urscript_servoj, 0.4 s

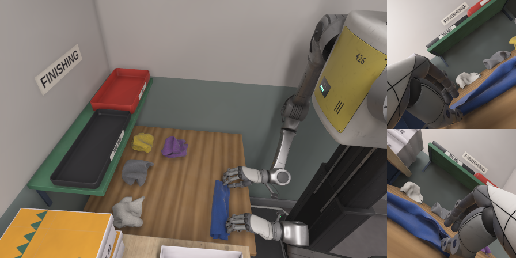R joints -4 16 -73 66 -98 -72 131, 349 -29 34, 74 3 -67, 67 2 74, 20, tips 16 33 134, 25 69 135, 7 69 135, -11 69 131. L joints -20 24 -42 76 -127 -51 149, 342 166 34, 74 -4 -67, -67 4 -74, 20, tips 16 -32 135, 25 -69 135, 7 -69 136, -11 -69 131. Torso joints 937. Base. Camera 495 572 885, 3 -75 -66, -100 -8 4
servoj([-0.0703, 0.2793, -1.2803, 1.1547, -1.7122, -1.2524, 2.2879]) # right
rq_move(206) # right
set_thumb([0.016, 0.033, 0.134]) # right
set_index([0.025, 0.069, 0.135]) # right
set_middle([0.007, 0.069, 0.135]) # right
set_ring([-0.011, 0.069, 0.131]) # right
servoj([-0.3576, 0.4265, -0.7409, 1.3217, -2.2138, -0.8842, 2.5982]) # left
rq_move(205) # left
set_thumb([0.016, -0.032, 0.135]) # left
set_index([0.025, -0.069, 0.135]) # left
set_middle([0.007, -0.069, 0.136]) # left
set_ring([-0.011, -0.069, 0.131]) # left
set_torso([0.937])
set_base([0.000, 0.000, 0.0000])

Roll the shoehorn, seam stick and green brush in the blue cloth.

servoj([-0.0759, 0.2844, -1.2811, 1.1711, -1.7122, -1.2532, 2.2774]) # right
rq_move(204) # right
set_thumb([0.016, 0.032, 0.134]) # right
set_index([0.025, 0.068, 0.135]) # right
servoj([-0.3656, 0.4319, -0.7406, 1.3382, -2.2099, -0.8809, 2.5902]) # left
rq_move(206) # left
set_thumb([0.016, -0.033, 0.135]) # left
